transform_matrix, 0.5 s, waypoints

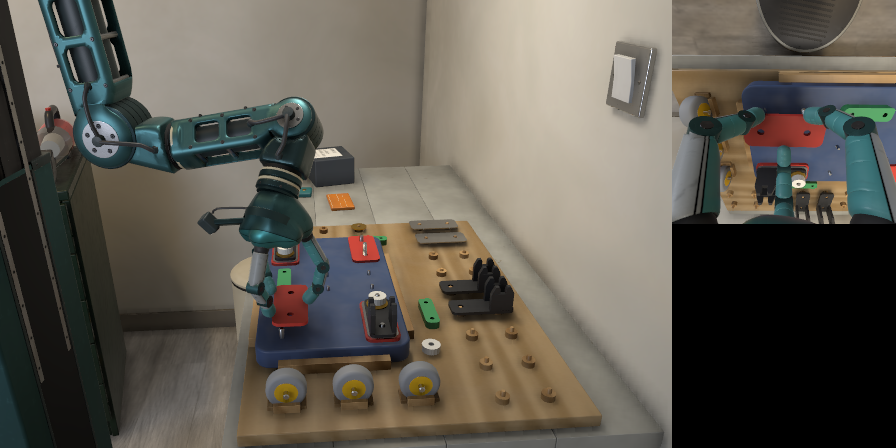R 353 -71 899, 2 0 -100, 36 93 1, 54, tips 0 -34 152, 30 17 152, -32 19 153. Base. Camera 497 -789 1323, -8 91 -40, 100 8 -1
matrix: -0.932 0.362 0.018 0.353 0.362 0.932 0.002 -0.071 -0.016 0.008 -1.000 0.899; gripper: 0.054; thumb: 0.000 -0.034 0.152; index: 0.030 0.017 0.152; middle: -0.032 0.019 0.153
base: 0.000 0.000 0.000

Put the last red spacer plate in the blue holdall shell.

matrix: -0.932 0.362 0.024 0.340 0.362 0.932 0.000 -0.073 -0.022 0.009 -1.000 0.886; gripper: 0.039; thumb: 0.000 -0.033 0.152; index: 0.026 0.015 0.151; middle: -0.026 0.015 0.151
